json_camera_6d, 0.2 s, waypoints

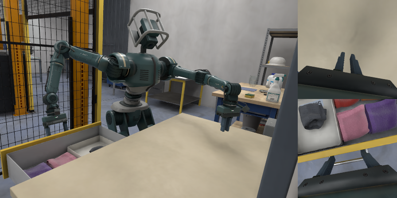R -483 204 1005, 21 98 1, -60 14 -79, 80. L 391 154 965, -8 97 24, -93 1 -36, 18. Base. Camera 568, 8 -97 -24
{"right": {"position": [-0.483, 0.204, 1.005], "rotation": [0.773, -0.162, -0.613, -0.598, 0.135, -0.790], "gripper": 0.080}, "left": {"position": [0.391, 0.154, 0.965], "rotation": [0.349, 0.256, -0.901, -0.934, 0.009, -0.358], "gripper": 0.018}, "base": [0.000, 0.000, 0.000]}

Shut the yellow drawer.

{"right": {"position": [-0.466, 0.209, 0.992], "rotation": [0.766, -0.189, -0.614, -0.598, 0.139, -0.789], "gripper": 0.080}, "left": {"position": [0.391, 0.154, 0.964], "rotation": [0.349, 0.257, -0.901, -0.934, 0.009, -0.358], "gripper": 0.018}, "base": [0.000, 0.000, 0.000]}
